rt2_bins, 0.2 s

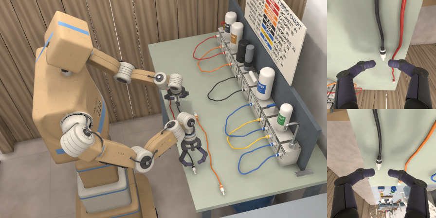R 469 -221 35, 5 -41 -91, 100 -1 6, 27, tips 0 -22 130, 0 21 130. L 487 220 33, 9 40 -91, -99 9 -6, 26, tips 0 22 130, 0 -21 131. Base. Camera 238 -1087 1428, 9 66 -74, 98 -20 -7

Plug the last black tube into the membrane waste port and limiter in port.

0 127 128 124 128 134 122 201 128 128 128 128 128 128 127 128 123 128 132 134 203 128 128 128 128 128 128 128 128 128
